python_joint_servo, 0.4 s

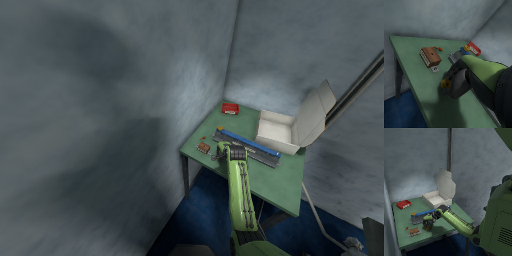R joints 13 -1 99 -73 0, 562 -142 27, 5 2 -100, 100 1 5, 23, tips 14 27 124, 22 66 126, 4 65 125, -12 58 122. Torso joints 739. Base. Head 1 45. Camera 132 1 676, 70 1 -71, 2 -100 0
arm.servo_j([0.225, -0.023, 1.733, -1.267, -0.008])
arm.gripper.move(0.023)
arm.move_thumb(0.014, 0.027, 0.124)
arm.move_index(0.022, 0.066, 0.126)
arm.move_middle(0.004, 0.065, 0.125)
arm.move_ring(-0.012, 0.058, 0.122)
torso.move(0.739)
base.move(0.000, 0.000, 0.000)
head.move(0.016, 0.790)

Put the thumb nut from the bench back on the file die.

arm.servo_j([0.127, 0.017, 1.926, -1.161, 0.173])
arm.gripper.move(0.007)
arm.move_thumb(0.018, 0.052, 0.116)
arm.move_index(0.021, 0.048, 0.120)
arm.move_middle(0.004, 0.058, 0.122)
